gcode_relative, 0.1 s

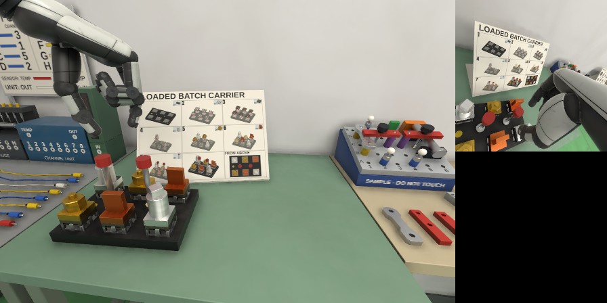R 519 -149 1074, 3 -1 -100, 79 -61 3, 28, tips 21 32 176, 22 101 178, 9 62 105, -14 57 94, -30 56 84. Base. Camera 160 -420 1180, 91 13 -40, 14 -99 -1

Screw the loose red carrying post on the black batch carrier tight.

G91 G1 X-11.9 Y8.3 Z13.9 A0.0 B0.0 C0.0 S28.0
